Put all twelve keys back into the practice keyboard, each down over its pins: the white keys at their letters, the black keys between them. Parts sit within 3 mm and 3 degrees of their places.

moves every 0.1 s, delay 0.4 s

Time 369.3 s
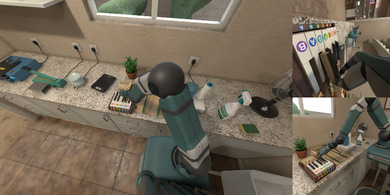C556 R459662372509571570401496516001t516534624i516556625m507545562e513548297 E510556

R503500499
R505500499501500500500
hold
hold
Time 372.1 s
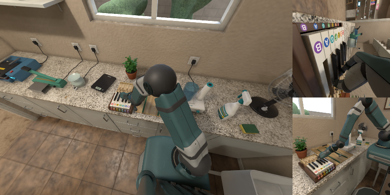C556 R459669372508569572401496515006t515530624i516557625m507545562e509553301 E510556

R500469501500500500500t499501500i499506500m500497506
R501470500i500499500m500499504
R500477500
R500488500m500500502
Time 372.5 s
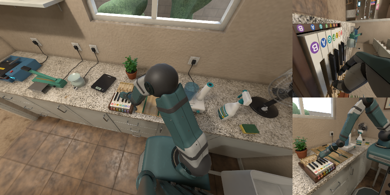C556 R459666372508569572401496515011t516528624i515563625m507545563e510552300 E510556

hold
Ri500499500m499500502
Rm499500502
R501500501499501500500m500500502
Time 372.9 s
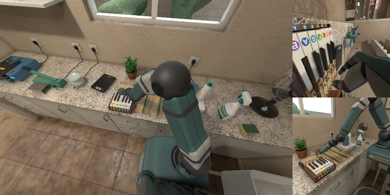C556 R459655372508569572401496515009t515530624i515565625m507544568e515545294 E510556

R504499507498503501500m500500502
R508499515496506503500m500500502
R515499527492512506500m500500502
R522498537489518509500
R529498544487521511500m500501502
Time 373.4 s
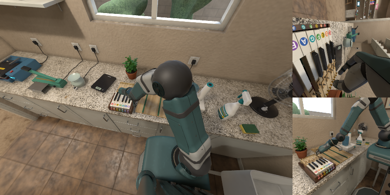C556 R459655372509570571401496516009t515530624i515564626m506543571e515545293 E510556

R533498547487523511500
R537498547487523512500
R539498546488524512500
R542498545489524513500
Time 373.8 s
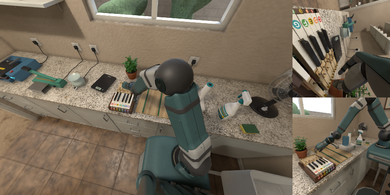C556 R466655384514579559407490535008t515530624i515564626m507543573e517546297 E510556

R545499544489525513500
R547499543490525513500
R549498542490525513500
R552499540491525513500
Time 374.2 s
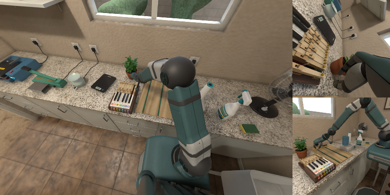C556 R481655402516591538427485566009t515530624i515564625m506544574e522550305 E510556

R554499538492525513500
R556499536492526513500
R558499534493526513500
R559501531494525513500
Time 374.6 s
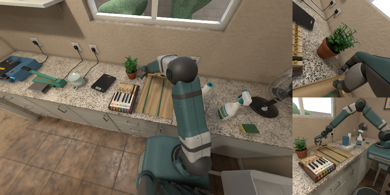C556 R499655419508598519458486590009t515530624i515564625m506544575e529555314 E510556

R556505527494524512500
R546515521496519509500
R533523514498513506500
R519525507499507503500
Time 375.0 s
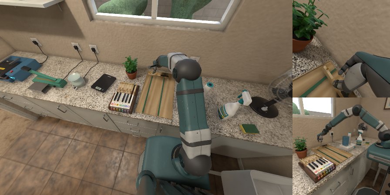C556 R521654433493600507496493600009t515530624i515564625m506544575e538563322 E510556

R508521502
R502512500
R501504500
R501500500500500500500
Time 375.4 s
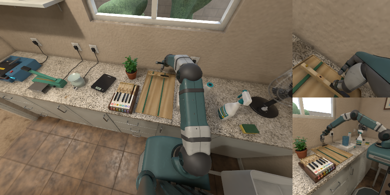C556 R537661440483598504521500598009t515530624i515564625m506544575e545572328 E510556

hold
hold
R500504500
R500509499
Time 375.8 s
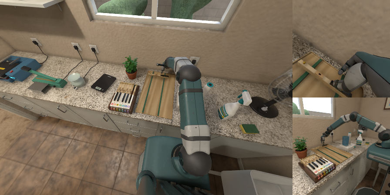C556 R538666441482598504522500598009t515530624i515564625m506544575e546576330 E510556

R500516499
R500519500
R500519500
R500516500
R500512499
